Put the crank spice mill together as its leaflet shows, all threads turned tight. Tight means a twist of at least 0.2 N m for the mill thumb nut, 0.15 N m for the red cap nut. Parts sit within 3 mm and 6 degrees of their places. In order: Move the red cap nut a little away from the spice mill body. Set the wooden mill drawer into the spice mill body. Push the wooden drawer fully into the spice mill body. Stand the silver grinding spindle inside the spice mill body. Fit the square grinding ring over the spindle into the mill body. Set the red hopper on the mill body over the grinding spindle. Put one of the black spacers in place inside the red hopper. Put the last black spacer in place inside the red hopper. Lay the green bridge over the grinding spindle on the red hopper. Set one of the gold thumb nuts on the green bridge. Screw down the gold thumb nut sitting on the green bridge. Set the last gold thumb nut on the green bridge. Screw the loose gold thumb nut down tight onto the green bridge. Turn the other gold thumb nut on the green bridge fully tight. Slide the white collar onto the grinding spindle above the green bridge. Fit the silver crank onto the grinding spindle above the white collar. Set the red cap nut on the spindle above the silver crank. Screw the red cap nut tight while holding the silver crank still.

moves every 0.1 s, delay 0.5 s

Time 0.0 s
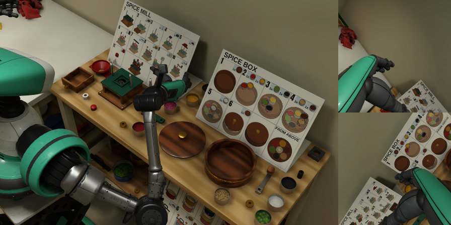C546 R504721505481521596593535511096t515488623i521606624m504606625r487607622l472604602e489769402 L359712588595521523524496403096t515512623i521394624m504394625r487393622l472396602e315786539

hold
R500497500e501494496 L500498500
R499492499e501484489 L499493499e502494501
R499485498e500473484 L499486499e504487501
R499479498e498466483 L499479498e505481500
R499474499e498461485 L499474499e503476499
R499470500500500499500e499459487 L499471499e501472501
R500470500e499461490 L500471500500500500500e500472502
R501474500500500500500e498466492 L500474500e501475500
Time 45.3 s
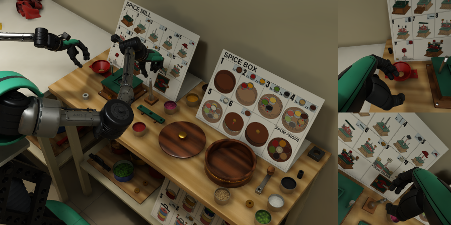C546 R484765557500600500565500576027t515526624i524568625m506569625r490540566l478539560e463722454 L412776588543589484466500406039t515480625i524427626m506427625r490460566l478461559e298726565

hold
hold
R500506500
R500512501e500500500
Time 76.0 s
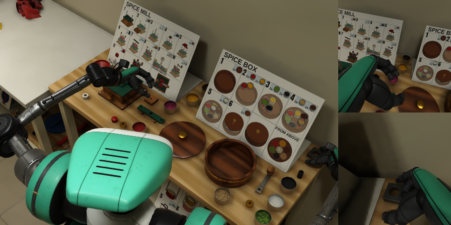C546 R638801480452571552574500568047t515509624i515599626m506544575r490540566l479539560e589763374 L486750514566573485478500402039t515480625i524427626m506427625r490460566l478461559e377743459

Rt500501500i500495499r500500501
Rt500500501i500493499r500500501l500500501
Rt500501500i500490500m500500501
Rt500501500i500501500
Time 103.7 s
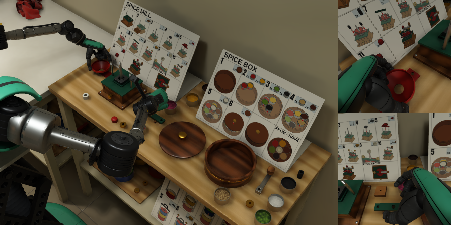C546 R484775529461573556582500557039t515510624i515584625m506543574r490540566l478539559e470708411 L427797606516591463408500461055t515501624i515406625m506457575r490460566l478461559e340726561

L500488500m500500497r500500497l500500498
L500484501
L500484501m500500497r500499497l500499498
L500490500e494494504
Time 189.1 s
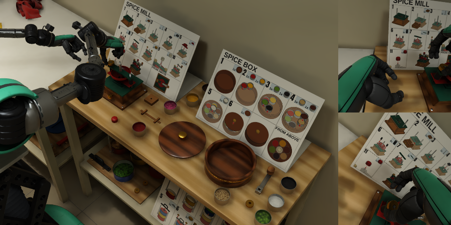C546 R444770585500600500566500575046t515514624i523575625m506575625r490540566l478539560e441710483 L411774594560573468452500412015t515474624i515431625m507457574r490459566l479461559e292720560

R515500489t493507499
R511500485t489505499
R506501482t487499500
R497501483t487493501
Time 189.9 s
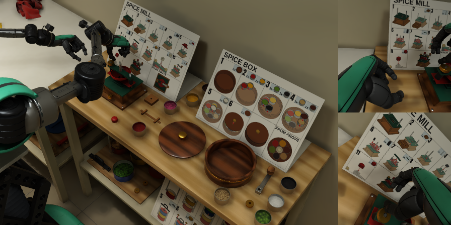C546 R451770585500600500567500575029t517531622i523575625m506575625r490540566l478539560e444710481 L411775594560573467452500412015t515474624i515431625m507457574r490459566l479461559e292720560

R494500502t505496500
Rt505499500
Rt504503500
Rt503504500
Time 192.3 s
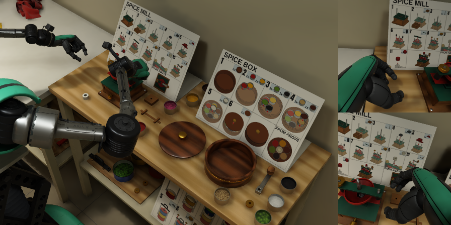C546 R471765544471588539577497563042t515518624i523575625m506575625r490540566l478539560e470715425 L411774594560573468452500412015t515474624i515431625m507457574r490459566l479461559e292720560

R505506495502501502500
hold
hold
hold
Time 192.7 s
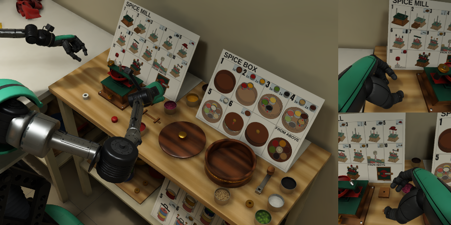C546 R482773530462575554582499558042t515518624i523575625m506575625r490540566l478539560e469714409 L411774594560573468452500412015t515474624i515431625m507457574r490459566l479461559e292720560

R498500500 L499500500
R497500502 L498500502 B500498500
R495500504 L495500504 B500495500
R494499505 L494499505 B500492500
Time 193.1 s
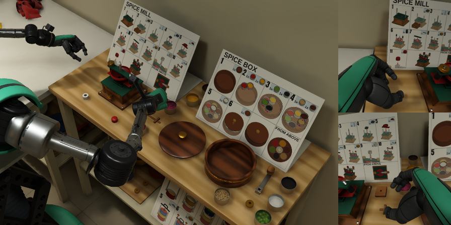C546 R484774529461573556582500557042t515518624i523575625m506575625r490540566l478539560e468714408 L411774594560573468452500412015t515474624i515431625m507457574r490459566l479461559e292720560

R493500506 L493499505 B500490500
R492500507 L491499507 B500488499
R490500509 L489500509 B500486499
R488499510 L488500510 B500485499
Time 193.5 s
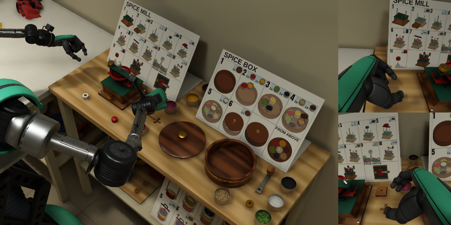C546 R483774529461573556582500557042t515518624i523575625m506575625r490540566l478539560e469715408 L410774594560573468452500412015t515474624i515431625m507457574r490459566l479461559e292719560

R487500511 L487499511 B501484500
R487500511 L486499511 B501483500
R487500511 L487500511 B500483500
R488500510 L488501510 B500484499
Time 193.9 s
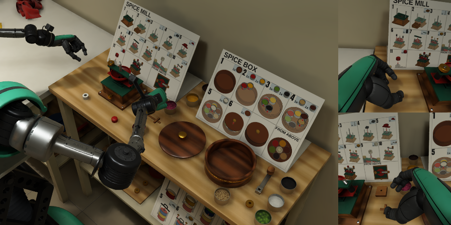C546 R483774529461573556582500557042t515518624i523575625m506575625r490540566l478539560e472717406 L410774594560573467452500412015t515474624i515431625m507457574r490459566l479461559e294717557

R488500509 L488499509 B500485499
R489499509 L488499509500499500500 B501486499
R490499509 L490500508 B500488500
R492499506 L492500507 B500490500
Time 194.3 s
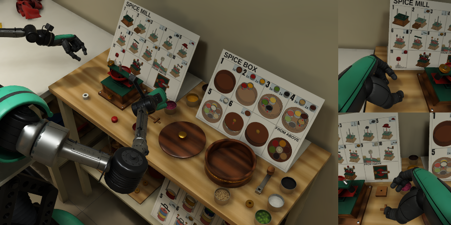C546 R483774529461573556582500557042t515518624i523575625m506575625r490540566l478539560e475720406 L410774594560573467452500412015t515474624i515431625m507457574r490459566l479461559e296715554

R494500505 L494500505 B500492500
R496500502 L496499503
hold
R499500501
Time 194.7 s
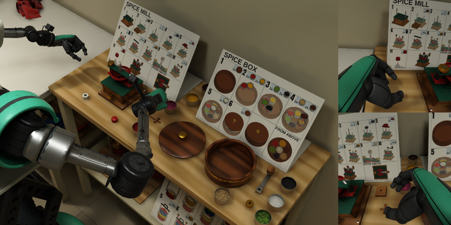C546 R484774529462573556582500557042t515518624i523575625m506575625r490540566l478539560e479722404 L411774594560573468452500412015t515474624i515431625m507457574r490459566l479461559e299714550

hold
hold
hold
R502500498
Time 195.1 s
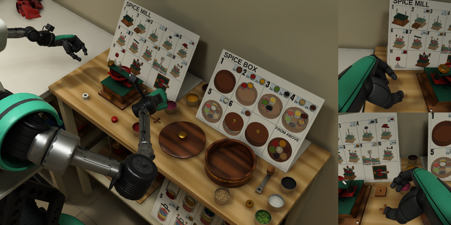C546 R484774528462573556582500557042t515518624i523575625m506575625r490540566l478539560e481724404 L411774594560573468452500412015t515474624i515431625m507457574r490459566l479461559e301714547

R509500490499499499500t500503500i500499500l500500499
R517501481497499497500t501508499i500496500m500497500r500500498l500500498
R527501470495498495500t500503500i500499500m500499500r500501500l501500500
R533501464494497495500t500498500r500500501
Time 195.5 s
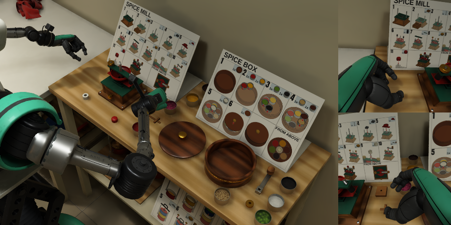C546 R483774529462573556582500557042t515518624i523575625m506575625r490540566l478539560e481724404 L411774594560573468452500412015t515474624i515431625m507457574r490459566l479461559e301714547

R538501460494497495500r500500501
R538502459493497494500
R537502459493497494500
R537501460493497494500
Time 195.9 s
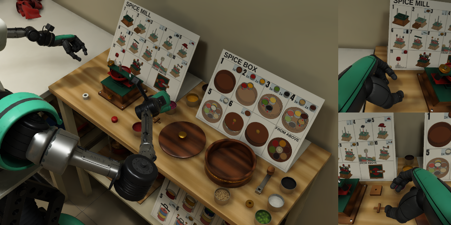C546 R488775524463576554582499557036t515523624i523573625m506574625r490540565l478539559e481722401 L411774594560573468452500412015t515474624i515431625m507457574r490459566l479461559e301714547

R537502460493497495500
R537502460493497494500
R536502460493497494500
R536502460493497494500
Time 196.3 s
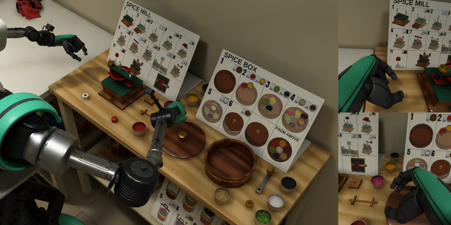C546 R503776508467583545579498561040t515519624i523574625m506574625r490540566l479539560e483713392 L411774594560573468452500412015t515474624i515431625m507457574r490459566l479461559e301714547

R537502460494497494500
R537503460494497494500
R537503460493497494500
R537503459493497494500
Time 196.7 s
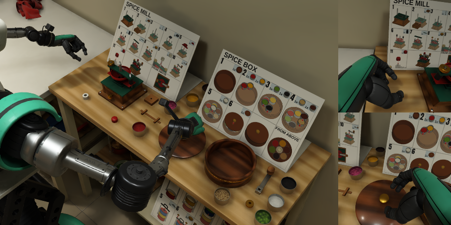C546 R519777489473590535577498564040t515519624i523574625m506574625r490540566l479539560e482706384 L411774594560573468452500412015t515474624i515431625m507457574r490459566l479461559e301714547

R537502460493497494500e500495498
R536503460493497494500
R537502460493498494500
R536503459493498494500
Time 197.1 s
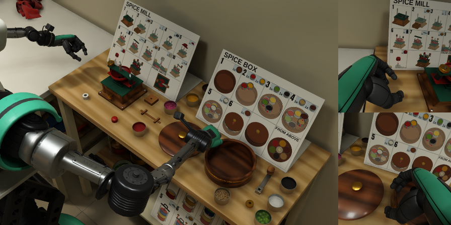C546 R534778473479594526574498567040t515519624i523574625m506574625r490540566l479539560e480704380 L411774594560573468452500412015t515474624i515431625m507457574r490459566l479461559e301714547

R536505460494497494500
R535509461493497494500
R534516463493497494500
R531522465493497493500
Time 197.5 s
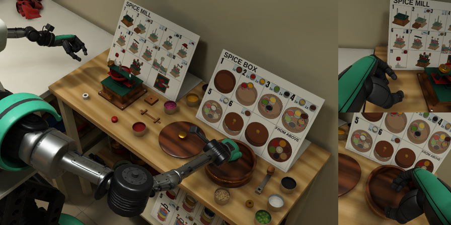C546 R547779459485597518571498570040t515519624i523574625m506574625r490540566l479539560e480703380 L411774594560573468452500412015t515474624i515431625m507457574r490459566l479461559e301714547

R525526472494497494500
R518524481495498495500
R509515491
R503506496498500498500
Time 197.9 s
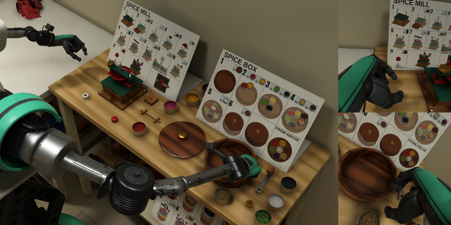C546 R562782442492599508569499573040t515519624i523574625m506574625r490540566l479539560e481705382 L411774594560573468452500412015t515474624i515431625m507457574r490459566l479461559e301714547

hold
hold
R499505500
R499511500
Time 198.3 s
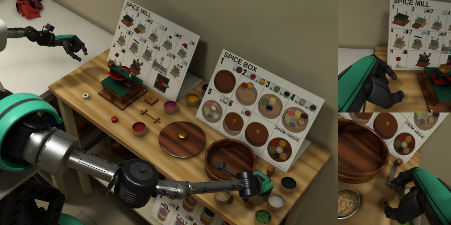C546 R571792432499600501566500575040t515519624i523574625m506574625r490540566l479539560e483713392 L411774594560573468452500412015t515474624i515431625m507457574r490459566l479461559e301714547

R499516500
R500517500
R500517500
R500515500
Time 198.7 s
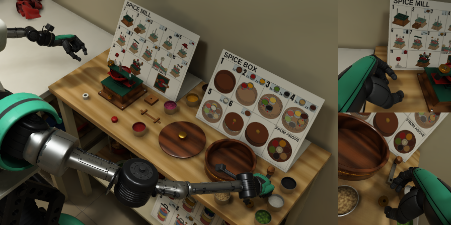C546 R572792431500600500566500575040t515519624i523574625m506574625r490540566l479539560e483714392 L411774594560573468452500412015t515474624i515431625m507457574r490459566l479461559e301714547

R500512500
R500509500
hold
hold
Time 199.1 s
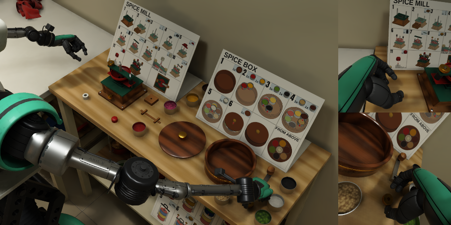C546 R571799431500600500566500575040t515519624i523574625m506574625r490540566l479539560e482718397 L411774594560573468452500412015t515474624i515431625m507457574r490459566l479461559e301714547

hold
R500500499
R500499499t500503500i500498500m500498500
Rt500508500i500492500m500492500
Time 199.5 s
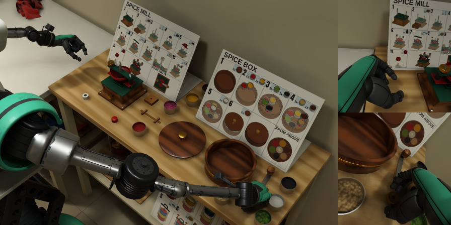C546 R572803431500600500566500575040t515519624i523574625m506574625r490540566l479539560e482721403 L411774594560573468452500412015t515474624i515431625m507457574r490459566l479461559e301714547

Rt500512500i500489500m500489500
R499499501t500511500i500489500m500490500
Rt500502500i500499500m500499500
Rt501505498i500499499m500500499r500500497l500500498
R501499500t502509497i499497498m500498498
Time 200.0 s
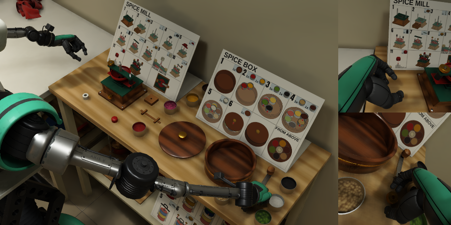C546 R572803431500600500566500575039t515519624i523574625m506574625r490540566l479539560e482720402 L411774594560573468452500412015t515474624i515431625m507457574r490459566l479461559e301714547

R501493500r500500497l501500497
R501488500t501508498i499493499m500495499r500500497l501501497
R500484499r500500497
R499485500r500500497l500500498
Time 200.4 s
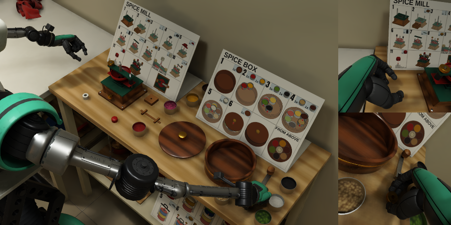C546 R571802431500600500566500575022t515528624i524565626m506565625r490540566l479539560e482720401 L411774594560573468452500412015t515474624i515431625m507457574r490459566l479461559e301714547

R499490500t500509498i499494498r500500497l500500498
hold
R500499500r500501497l500501498
hold
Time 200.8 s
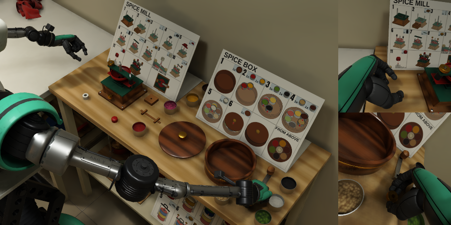C546 R572800431500600500566500575020t516530623i524565625m506564625r490540562l479539556e482718397 L411774594560573468452500412015t515474624i515431625m507457574r490459566l479461559e301714547

hold
R496487505500499500500r500501499l500501499e501488489
R492474511e501478478
R485462518500498500500e500470471
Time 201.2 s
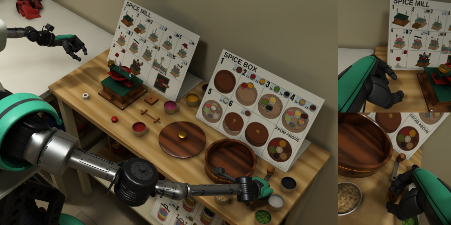C546 R571796431500600500566500575020t515529624i523565625m506563625r490540559l479540554e482716394 L411774594560573468452500412015t515474624i515431625m507457574r490459566l479461559e301714547

R478459525500497501500r499501499l500501499
R472461532500496501500
R468468537500496500500
R465478542500496500500
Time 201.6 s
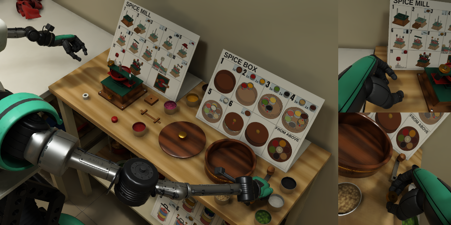C546 R571794433500600500565500576020t515529624i523565625m506563625r490541557l478541552e482712390 L411774594560573468452500412015t515474624i515431625m507457574r490459566l479461559e301714547

R464485544500496501500
R463491545500497501500
R463492545501497501500
R462493545501497501500
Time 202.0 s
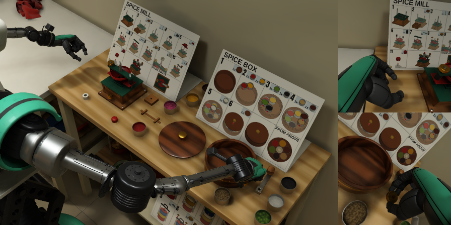C546 R561779443500600500562500578020t515529624i523565625m506563625r490542556l478542551e481702381 L411774594560573468452500412015t515474624i515431625m507457574r490459566l479461559e301714547

R462493545500496501500
R462493546500496500500
R462493545500497500500
R462493545500497500500e507503520
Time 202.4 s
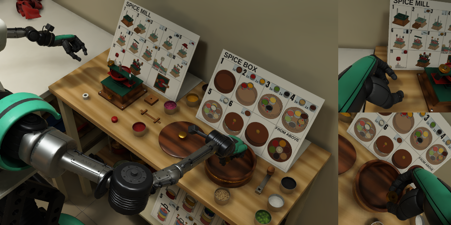C546 R547773460500600499559500581020t515529624i523565625m506563625r490542556l478542551e481701380 L411774594560573468452500412015t515474624i515431625m507457574r490459566l479461559e301714547

R462493545500497500500
R462492545500496500500
R461493545500496500500
R462493545500497500500
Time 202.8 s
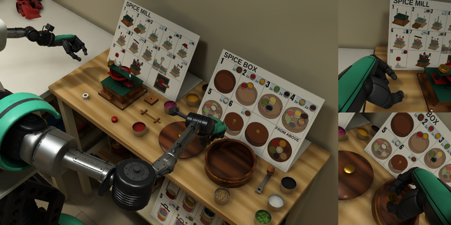C546 R532771478500600500554500584020t515529624i523565625m506563625r490542556l478542551e483703386 L411774594560573468452500412015t515474624i515431625m507457574r490459566l479461559e301714547

R462493545500497500500
R462493545500497500500
R462493545500497500500e501504539
R462493544500497500500
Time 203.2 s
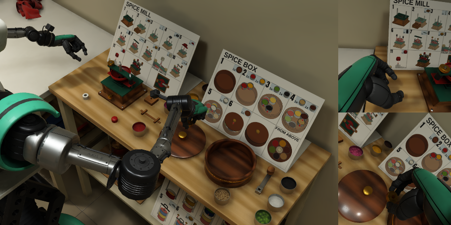C546 R519768494500600500551501586020t515529624i523565625m506563625r490542556l478542551e485704393 L411774594560573468452500412015t515474624i515431625m507457574r490459566l479461559e301714547

R462492544500496500500
R462493544500496500500
R462493545501497500500
R462494545501497500500e488502546
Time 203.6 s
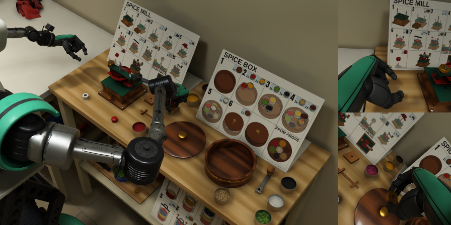C546 R502765514499600499547501588020t515529624i523565625m506563625r490542556l478542551e487708410 L411774594560573468452500412015t515474624i515431625m507457574r490459566l479461559e301714547

R462495545500497500500e485499546
R462498544500497500500e482498546
R462503543500497500500
R468507537501497500500
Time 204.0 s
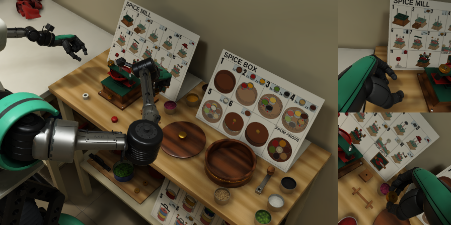C546 R489763530499600499543501590020t515529624i523565625m506563625r490542556l478542551e486710423 L411774594560573468452500412015t515474624i515431625m507457574r490459566l479461559e301714547

R475510528501497500500
R487508515
hold
hold
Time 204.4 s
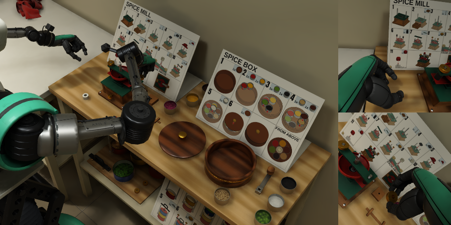C546 R472761550499600499539501592020t515529624i523565625m506563625r490542556l478542551e477710446 L411774594560573468452500412015t515474624i515431625m507457574r490459566l479461559e301714547

Rt502509498r500501500
hold
R501501500500500499500
R502503500501501498500
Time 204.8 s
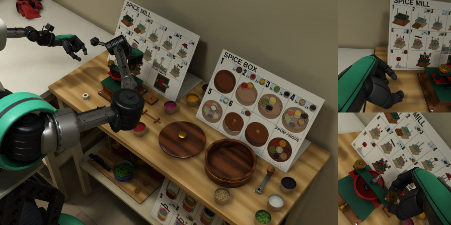C546 R463765560499600499536501593020t515529624i523565625m506563625r490542556l478542551e472712454 L411774594560573468452500412015t515474624i515431625m507457574r490459566l479461559e301714547

R502504500501501498500
R502503500
hold
hold
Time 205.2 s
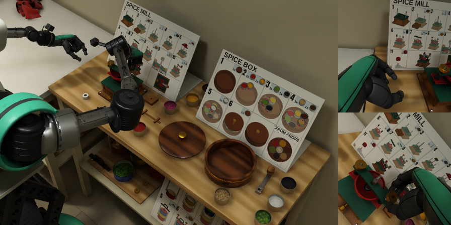C546 R464765560499600500536501593020t515529624i523565625m506563625r490543556l478542551e472712454 L411774594560573468452500412015t515474624i515431625m507457574r490459566l479461559e301714547

hold
hold
R500500500499499500500
R500503500
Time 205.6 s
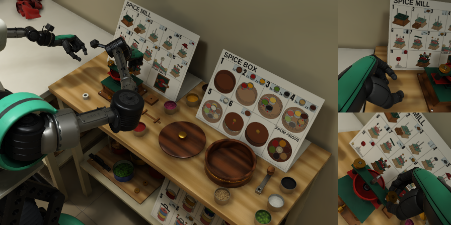C546 R465766560501600500537499593020t515529624i523565625m506563625r490543556l478542551e472712453 L411774594560573468452500412015t515474624i515431625m507457574r490459566l479461559e301714547

R500506501
R500505500
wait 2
R500502500t500512497i499494498
R500504500500500501500t501515496i499492498m500495498
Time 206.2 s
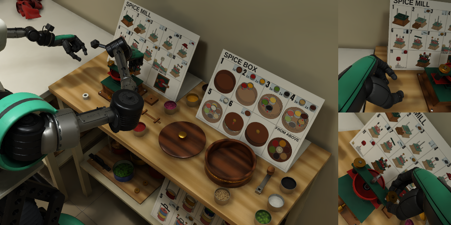C546 R465767560501600500536500593020t515529624i523565625m506563625r490543556l478542551e472713454 L411774594560573468452500412015t515474624i515431625m507457574r490459566l479461559e301714547

R500506500m500494498
R500505500t501516496i499491498m500493498
R500503500501500500500
R500502500501502500500
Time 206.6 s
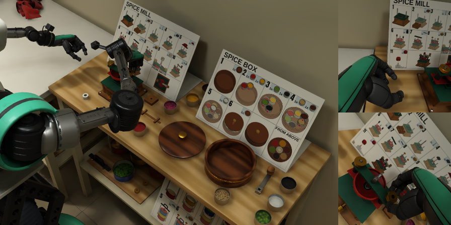C546 R465768560501600500536500593020t515529624i523565625m506563625r490543556l478542551e471713454 L411774594560573468452500412015t515474624i515431625m507457574r490459566l479461559e301714547

R500502499500510500500
R500502500500519500500
R501502500500524500500
R501502499500524500500t502512497i499494498m500495498e491499512
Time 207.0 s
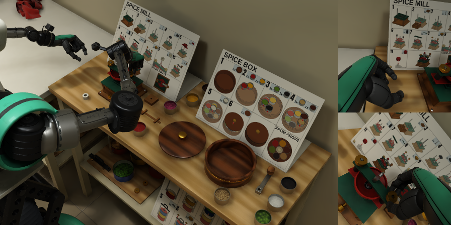C546 R465770560500600500536500593019t515529624i524564625m506562625r490543556l478542551e471714454 L411774594560573468452500412015t515474624i515431625m507457574r490459566l479461559e301714547

R501502499499517500500t501504499i500498499m500498499
Rt501500500i500501500m500501500
Rt500499500i500502500m500501500
Rt500499500i500502500m500502500
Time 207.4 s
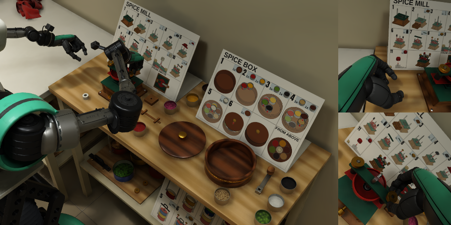C546 R464770560500600501551499586019t514529624i524564625m506563625r490543556l478542551e469715456 L411774594560573468452500412015t515474624i515431625m507457574r490459566l479461559e301714547

Rt500498500i500503500m500503500
Rt501495500i500505500m500506500r500499501l500499501
Rt501491500i500509500m500510500r500500503l500500503
Ri500507500r500499504l500499504
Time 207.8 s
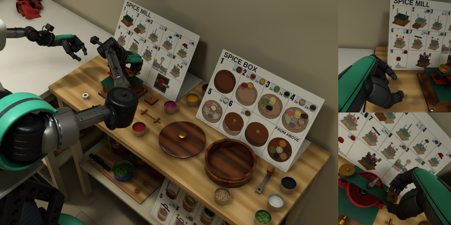C546 R465770560500600500566500575021t514528624i524565625m507564625r490543556l478542551e468714458 L411774594560573468452500412015t515474624i515431625m507457574r490459566l479461559e301714547

Rr500498507l501498506
hold
Rr500499505l500500502
R500499501r500500502l500500502
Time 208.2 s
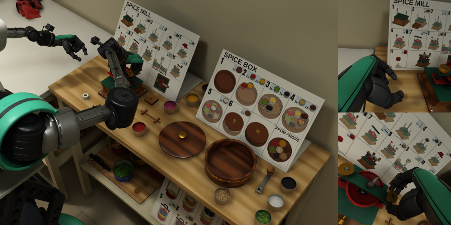C546 R465770560500600500566500575030t514524624i524570625m507569625r490542557l478542551e468714458 L411774594560573468452500412015t515474624i515431625m507457574r490459566l479461559e301714547

R503498505r500500502
R506497510r500500501
R503497513l501499501
R498499513
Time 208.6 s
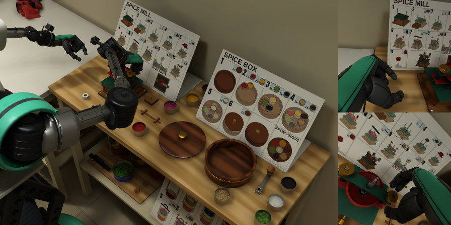C546 R465770560500600500566500575042t515518624i524575625m507575625r490540563l478540557e468714458 L411774594560573468452500412015t515474624i515431625m507457574r490459566l479461559e301714547

R498499513t501504500
R502499514t502506500
R508499512t502508499
R512500508t501510499
